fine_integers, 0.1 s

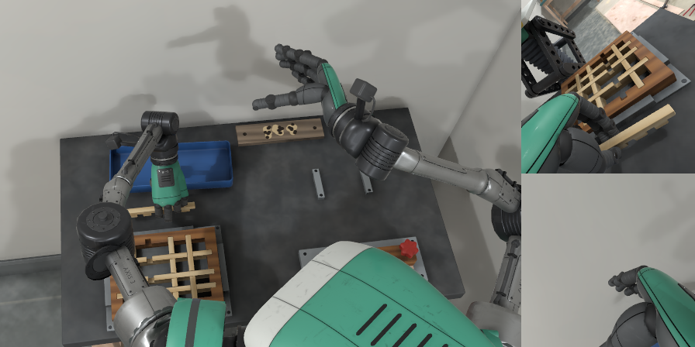R 438 125 607, 23 94 -25, 97 -25 -7, 96, tips 15 -12 123, 21 106 124, 4 106 125, -13 107 122, -28 104 102. L 469 331 50, 1 0 -100, 97 24 1, 8, tips 15 -33 124, 24 -56 126, 6 -57 125, -10 -40 64, -21 -39 58. Base. Camera -225 154 1459, 50 -2 -87, 7 -100 6
43785,12497,60747,-16198,-11842,-11797,9600,1497,-1202,12307,2111,10565,12424,396,10633,12532,-1254,10669,12162,-2812,10437,10222,46919,33076,4974,19325,24692,149,844,1515,-3313,12419,2386,-5617,12556,644,-5697,12516,-974,-4014,6414,-2143,-3898,5782,0,0,0

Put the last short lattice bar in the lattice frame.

43705,12523,60778,-16203,-11845,-11803,9600,1492,-1200,12307,2112,10562,12425,393,10631,12533,-1256,10666,12164,-2813,10435,10224,44081,33305,8235,15592,27228,22,0,1594,-4185,12159,2267,-5174,12366,633,-5264,12319,-974,-4014,6114,-2043,-3998,5481,-3,-2,0
